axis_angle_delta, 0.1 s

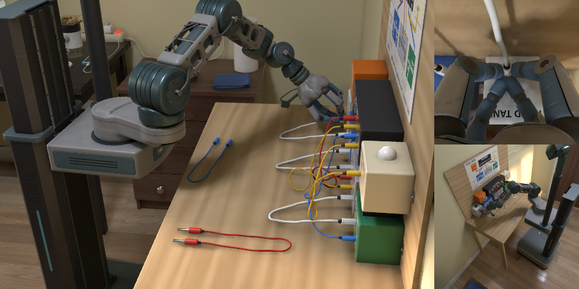R 617 347 832, 69 5 -72, 45 75 49, 8, tips 0 -17 155, 20 0 156, 0 10 152, -10 0 152. Base. Camera 676 -1212 1551, -24 85 -47, 97 25 -5

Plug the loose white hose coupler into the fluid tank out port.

position: 0.6 0.1 0.1; rotation: 0.23 -0.91 -0.35 0.2; gripper: 0.0; thumb: 0.0 1.2 -0.6; index: -2.2 0.0 -1.2; middle: 0.0 -1.1 -0.7; ring: 1.1 0.0 -0.7
base: 0.0 0.0 0.0
